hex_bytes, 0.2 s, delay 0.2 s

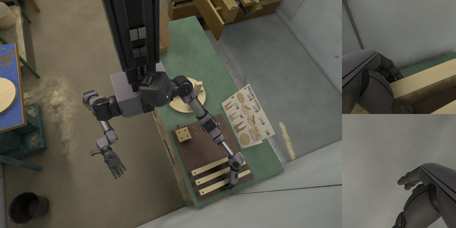R -265 1165 170, 35 -83 -44, 45 56 -69, 96, tips 15 -12 123, 26 105 124, 5 106 125, -16 106 122, -40 102 103. L 460 1507 126, -47 87 -18, -30 3 95, 44, tips 15 -17 124, 23 -76 125, 5 -77 125, -13 -77 121, -34 -77 109. Base. Camera 2409, 5 92 40, 100 -5 0

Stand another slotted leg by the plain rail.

800800800800800800000800800800800800800800800800800800800800800800800800800800800800A908008008007FE81A80080081A80080281280080581A800800800800
